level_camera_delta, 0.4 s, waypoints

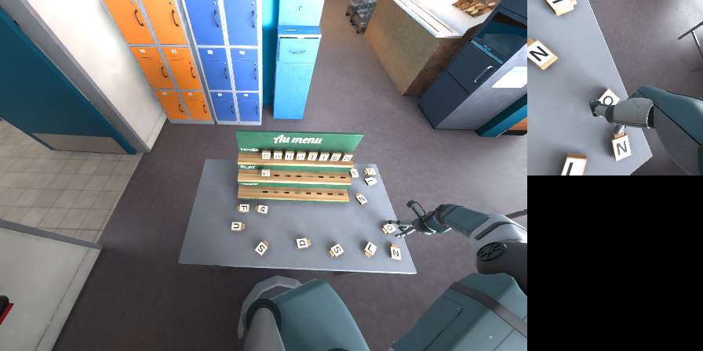R 565 779 192, -56 79 -24, 73 61 31, 0, tips 67 50 108, 21 42 64, 5 41 112. Base. Head 70 58. Camera 828, 0 84 54, 100 0 0

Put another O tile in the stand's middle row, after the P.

R517524517500501500500t500500500i500500500m500500500 B500500500 E500500
